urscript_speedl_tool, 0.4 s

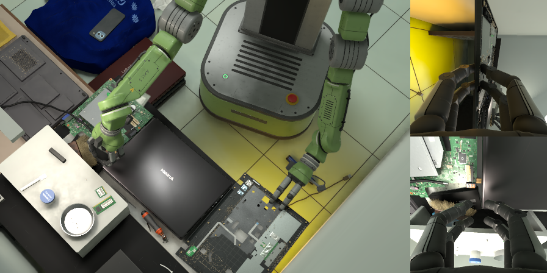R -257 1590 600, -23 96 -18, 74 5 -67, 20, tips 19 -18 147, 18 18 146, -18 18 146, -18 -18 147. L 284 1666 472, -61 30 -74, -19 -96 -23, 0, tips 18 8 146, 18 -6 146, -18 -6 146, -18 8 146. Camera 1671, 3 92 39, 100 -3 0

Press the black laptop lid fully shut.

speedl(in_tool([0.042, 0.138, 0.006, 0.00, 0.00, 0.00]), a=5) # right
rq_move(214) # right
set_thumb([0.000, 0.000, 0.000]) # right
set_index([0.000, 0.000, 0.000]) # right
set_middle([0.000, 0.000, 0.000]) # right
set_ring([0.000, 0.000, 0.000]) # right
speedl(in_tool([0.001, 0.000, -0.001, 0.00, 0.00, 0.00]), a=5) # left
rq_move(255) # left
set_thumb([0.000, 0.000, 0.000]) # left
set_index([0.000, 0.000, 0.000]) # left
set_middle([0.000, 0.000, 0.000]) # left
set_ring([0.000, 0.000, 0.000]) # left
